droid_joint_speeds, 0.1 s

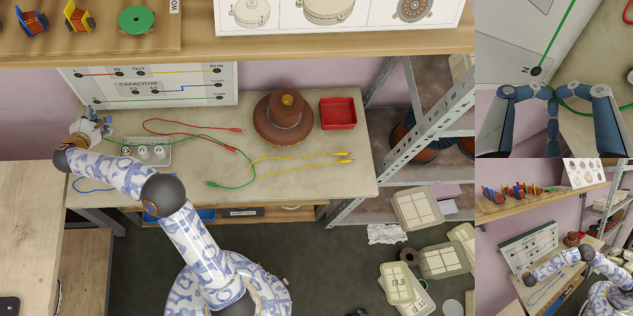R joints -21 48 36 77 92 -55 97, 663 356 51, 77 -7 -63, -63 5 -78, 9, tips 0 -11 131, 12 5 131, -13 6 132. Torso joints 477. Base. Camera 55 -16 1129, 36 -4 -93, -13 -99 -1

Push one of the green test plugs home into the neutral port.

[0.03, 0.09, -0.01, -0.19, 0.02, 0.04, -0.15, 1.00, 0.000, 0.000, 0.000, 0.000, 0.000, 0.000, 0.000, 0.000, 0.000, 0.000, 0.000, 0.000, 0.00]
